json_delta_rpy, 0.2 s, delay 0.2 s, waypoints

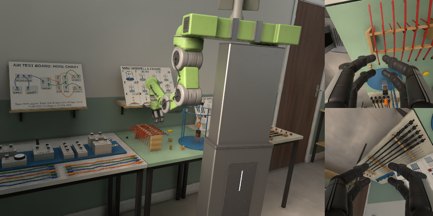R 429 -519 378, 35 -31 -88, 53 84 -9, 39, tips 18 -28 147, 18 27 146, -18 27 146, -18 -27 146. L 503 199 192, 3 -22 -98, 100 10 1, 12, tips 18 14 147, 18 -14 146, -18 -14 147, -18 14 147. Base. Camera -1026 612 639, 94 -27 -22, -26 -96 7

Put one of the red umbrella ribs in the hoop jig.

{"right": {"position": {"x": 0.4, "y": -0.6, "z": -0.4}, "rotation": {"roll": 0.0, "pitch": -0.2, "yaw": 0.0}, "thumb": {"thumb_x": 0.0, "thumb_y": -0.2, "thumb_z": 0.0}, "index": {"index_x": 0.0, "index_y": 0.7, "index_z": 0.5}, "middle": {"middle_x": 0.0, "middle_y": 0.7, "middle_z": 0.5}, "ring": {"ring_x": 0.0, "ring_y": -0.7, "ring_z": 0.5}}, "left": {"position": {"x": -27.2, "y": 77.7, "z": -44.6}, "rotation": {"roll": -0.5, "pitch": 0.6, "yaw": 8.2}, "thumb": {"thumb_x": 0.0, "thumb_y": 0.0, "thumb_z": 0.4}, "index": {"index_x": 0.0, "index_y": -0.3, "index_z": 0.1}, "middle": {"middle_x": 0.0, "middle_y": -0.6, "middle_z": -0.1}, "ring": {"ring_x": 0.0, "ring_y": -0.5, "ring_z": -0.7}}, "base": {"forward": 0.4, "left": -0.1, "turn_left": 0.0}}
